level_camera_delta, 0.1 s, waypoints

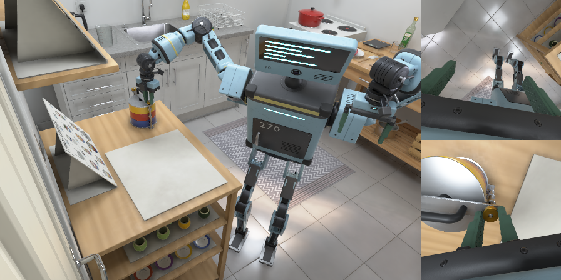R -267 797 1323, 0 100 0, 87 0 -50, 24. L 504 535 753, 0 100 0, -91 0 41, 110. Base. Camera 970, 4 62 79, 100 -6 0

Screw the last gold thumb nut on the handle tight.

R500500501500499500510 L500500500500500500500 B500500500
